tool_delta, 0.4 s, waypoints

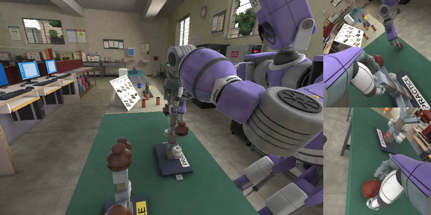R 137 417 879, 0 100 0, -31 0 -95, 57, tips 15 10 125, 24 81 125, 6 82 125, -10 41 65. L 53 202 568, -2 100 0, 18 1 -98, 28, tips 15 -24 124, 23 -67 125, 6 -66 126, -10 -42 56. Base. Camera 456, 1 34 94, 100 -2 0

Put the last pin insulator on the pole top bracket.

R500500512500501501487t500506500i500492500m500492500r500500500 L501500519500500500486t501482496i499507498m500510497r500501501 B500500500
